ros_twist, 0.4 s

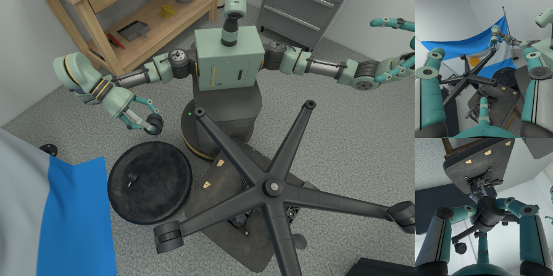R 389 -319 935, 38 65 -66, -17 75 63, 40, tips 0 -18 143, 30 14 146, -29 14 145. L 371 318 1156, 8 -99 -7, -99 -9 7, 142, tips 0 82 147, 71 -41 147, -71 -41 147. Camera 708 -187 1468, -42 7 -90, 13 99 2

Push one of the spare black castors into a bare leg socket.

right_twist: {linear: {x: -0.037, y: 0.083, z: 0.209}, angular: {x: 0.63, y: 0.30, z: -0.17}}
right_gripper: {position: 0.025}
right_thumb: {thumb_x: 0.000, thumb_y: 0.000, thumb_z: 0.000}
right_index: {index_x: -0.003, index_y: 0.001, index_z: -0.002}
right_middle: {middle_x: 0.000, middle_y: 0.000, middle_z: 0.000}
left_twist: {linear: {x: 0.000, y: 0.000, z: 0.000}, angular: {x: 0.00, y: 0.00, z: 0.00}}
left_gripper: {position: 0.142}
left_thumb: {thumb_x: 0.000, thumb_y: 0.000, thumb_z: 0.000}
left_index: {index_x: 0.000, index_y: 0.000, index_z: 0.000}
left_middle: {middle_x: 0.000, middle_y: 0.000, middle_z: 0.000}
